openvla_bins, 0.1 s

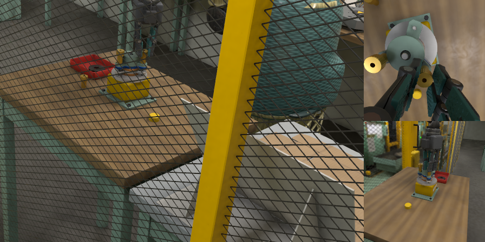R -114 -221 1587, -12 88 46, 96 -2 29, 20. Camera 726, 12 -88 -46

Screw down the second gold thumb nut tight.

128 128 128 130 108 118 0
